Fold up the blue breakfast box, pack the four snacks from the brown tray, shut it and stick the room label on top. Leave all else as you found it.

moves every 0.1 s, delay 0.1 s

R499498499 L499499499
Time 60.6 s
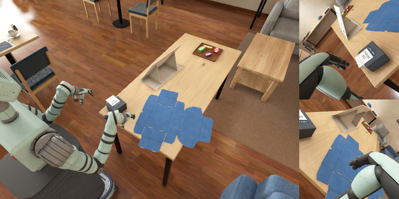C550 R465747405500600500557500582081t513490603i518589604m503590605e425750336 L393739447500600500443500418081t513510603i518411604m503411605e331748410

R499500500 L499500499
R499505500e498507502 L499505500e496506510
R499511499e496514504 L499511500e496513512
R499517500e496521505 L499517500e498519509
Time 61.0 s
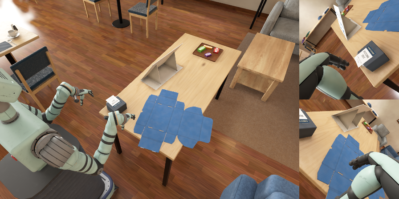C550 R465751404500600500557500582081t513490603i518589604m503590605e424753337 L393742447500600500443500418081t513510603i518411604m503411605e330750413

R499521500e497522504 L499521500e497521510
R499525500e496524501 L499525500e495523508
R499523500500500500500e497523502 L499523499e498523504
R499520499e498522504 L499520499499500500500e502522501
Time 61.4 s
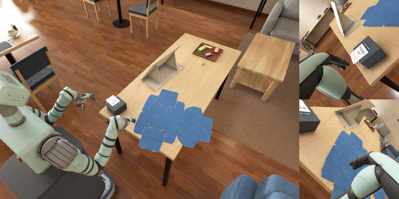C550 R465762405500600500557500582081t513490603i518589604m503590605e423764337 L393754447500600500443500418081t513510603i518411604m503411605e328761416

R499518499e498522505 L499519500e504522499
R499518499e498522505 L499519500e504523499
R499519499e498522505 L499519499e504523499
R499520500e498523505 L499519499e503523501
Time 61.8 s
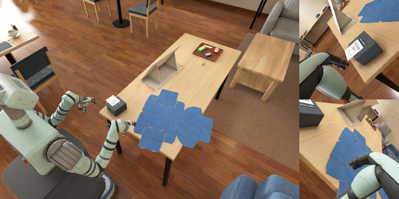C550 R465771405500600500557501582081t513490603i518589604m503590605e422774339 L393763447499600499443499418081t513510603i518411604m503411605e329771416

R499519500e498523506 L499519500e502523504
R499519499499500500500e498523507 L499519500e502523505
R499518499e498523507 L500518499e504523504
R499518500e497523507 L499518499e504523503
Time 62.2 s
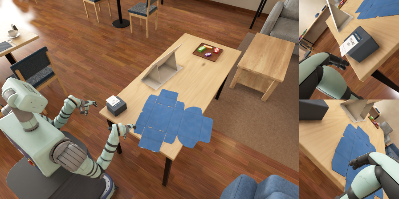C550 R464780405499600499557501582081t513490603i518589604m503590605e420784342 L393772447500600499443499418081t513510603i518411604m503411605e330781418

R500518500e496523507 L499518499e503523503
R500517499e496522507 L499518499e503522505
R499517499e495522508 L499518499e502522507
R499515499501500500500e494522511 L499516500e505522506
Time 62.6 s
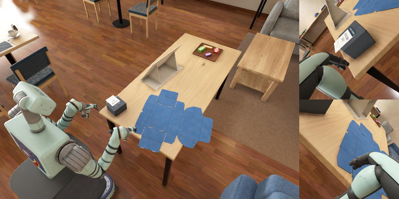C550 R465790405499600499557501583081t513490603i518589604m503590605e418795345 L393782447499600499443499418081t513510603i518411604m503411605e331792419

R499511499e494522517 L499511500501500500500e514523497
R499505500e493515518 L499505499e514517493
R499500500500500499500e494505511 Le507506497
L500497498
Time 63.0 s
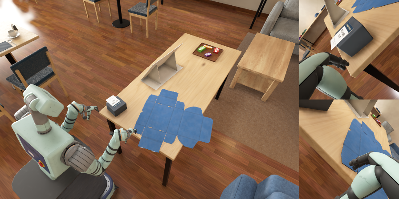C550 R465792405500600500556500583081t513490603i518589604m503590605e415801352 L393784447500600500443500418081t513510603i518411604m503411605e336798417

hold
L499500499
hold
R502496502501498500500t500504501i500497501m500496500 L498496505500502499500t500497501i500503501m500504500
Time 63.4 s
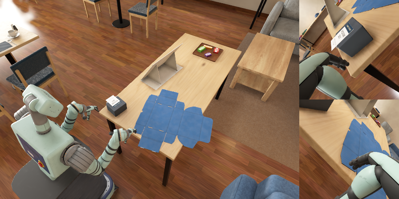C550 R465792405500600500556500583081t513490603i518589604m503589605e415801351 L393784447500600500443500418081t513510603i518411604m503411605e336798417

R507482508504494500500i500495501m500495500e522497509 L494485519502506496500t500495501i500505501m500505500
R511470514506490500500t500504501m500495500e540494512 L490476532503510494500m500505500
R513466516507487499500t500506500i500495500m500495500e548490509 L489472536503513493500t500495500i500505500m500505500e486488547
R514466516507487499500t500506500i500495500m500495500e552487502 L489471537503513493500t500495500i500505500m500505500e471481561
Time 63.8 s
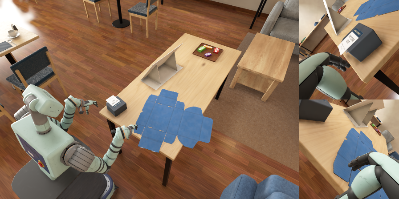C550 R470780411500600509542491590073t513497605i518582605m503583605e430798356 L390774461509600503430508429074t513504604i518418605m503417605e333795431

R513466515507488500500i500495500m500495500e555483496 L488471537504512494500t500495500i500505500m500505500e461475563
R513466515508488500500t500505500i500495500m500495500e552480494 L488471536504512494500t500494500i500505500m500505500e469477544
R513465515508487500500t500505500i500495500m500495500e542479500 L488470536503513493500t500495500i500505500m500505500e486484525
R514466515508487500500t500506500i500495500m500495500 L489471536503512493500t500495500i500505500m500505500
